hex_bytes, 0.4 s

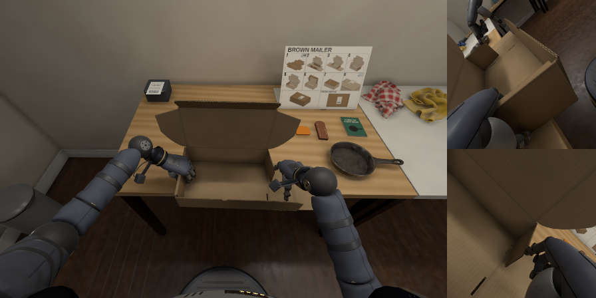R 202 604 326, 0 100 1, -15 -1 99, 72, tips 15 -12 123, 15 106 124, 6 43 74, -10 40 66, -21 39 60. L -154 666 367, 4 100 2, -100 4 5, 4, tips 15 -38 123, 19 -56 124, 4 -57 123, -12 -57 120, -28 -57 109. Base. Head 0 52. Camera 1463, 0 79 62, 100 0 0

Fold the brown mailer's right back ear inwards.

B1A9B180B80E7FA7E1401800800800800800800800800800800800800800800800800800800800800800FF2800800800800800800800800800800800800800800800800800800800800
